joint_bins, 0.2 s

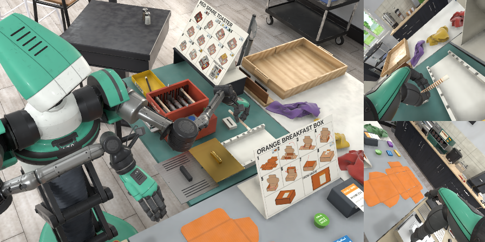R joints 112 17 -81 96 -106 83 -119, 482 87 377, 0 0 -100, 94 34 0, 96, tips 15 -12 123, 21 106 124, 4 106 125, -13 107 122, -28 104 102. L joints 81 21 99 96 -53 -58 -39, 187 760 134, 1 1 -100, -6 -100 -1, 5, tips 15 -37 124, 24 -57 126, 6 -57 125, -10 -42 56, -22 -42 51. Torso joints 259. Base. Camera 1060 -255 1320, -58 45 -68, 58 81 4

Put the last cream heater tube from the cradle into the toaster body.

128 128 128 128 128 128 128 255 128 128 128 128 128 128 128 128 128 128 128 128 128 128 128 133 126 120 158 132 107 108 0 128 128 128 128 128 128 128 128 128 128 128 128 128 128 128 128 128 128 128
